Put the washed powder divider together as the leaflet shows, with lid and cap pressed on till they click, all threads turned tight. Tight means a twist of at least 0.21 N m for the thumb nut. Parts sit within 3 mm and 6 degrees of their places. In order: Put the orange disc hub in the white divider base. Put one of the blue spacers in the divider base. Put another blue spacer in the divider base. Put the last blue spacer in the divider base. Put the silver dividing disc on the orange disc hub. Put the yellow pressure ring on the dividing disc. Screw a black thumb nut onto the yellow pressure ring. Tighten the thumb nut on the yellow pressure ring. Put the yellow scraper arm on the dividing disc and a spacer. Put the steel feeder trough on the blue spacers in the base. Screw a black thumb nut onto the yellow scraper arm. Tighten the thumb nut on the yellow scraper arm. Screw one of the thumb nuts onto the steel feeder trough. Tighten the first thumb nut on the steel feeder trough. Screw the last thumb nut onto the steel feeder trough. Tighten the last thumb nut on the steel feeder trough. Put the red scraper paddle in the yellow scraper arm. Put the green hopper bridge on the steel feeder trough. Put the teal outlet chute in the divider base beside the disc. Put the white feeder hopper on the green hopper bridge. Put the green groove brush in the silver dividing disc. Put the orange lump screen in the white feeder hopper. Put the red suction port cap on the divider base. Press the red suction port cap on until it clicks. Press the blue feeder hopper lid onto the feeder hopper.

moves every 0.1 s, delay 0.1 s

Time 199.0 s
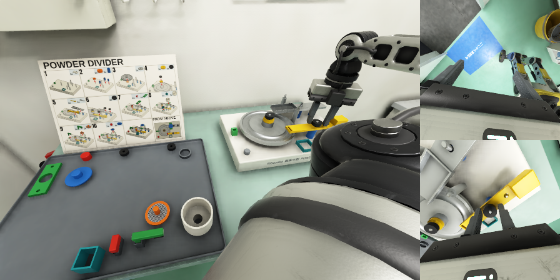C542 R587580359500600500598500480036e607518290 L393560179500600500568500573110e434520122 E453542

hold
R500500500500500500480
hold
hold
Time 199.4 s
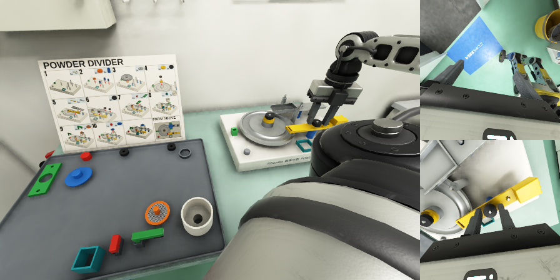C542 R587580359500600500599500484028e607518290 L393560179500600500568500573110e434520122 E453542

hold
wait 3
R500500500500505500500
R500500500500512500500
R500500500500516500500e500501501
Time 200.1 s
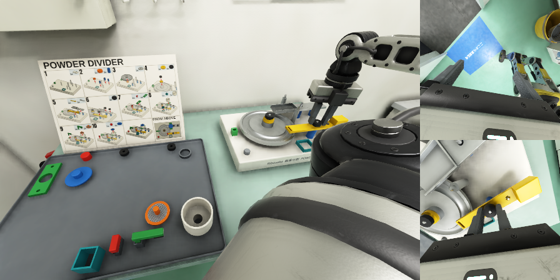C542 R587580359500600500598500478027e607518290 L393560179500600500568500573110e434520122 E453542

R500500500500517500500
R500500500500517500500
R500500500500518500500
R500500500500527500500
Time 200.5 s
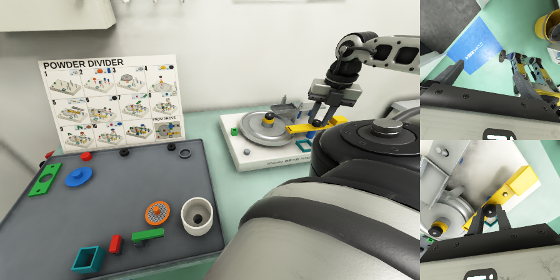C542 R587580359500600500589500454027e607518290 L393560179500600500568500573110e434520122 E453542

R500500500500541500500e499497501
R500500500500549500500
R500500500500552499500e499496500
R499500501500543499500
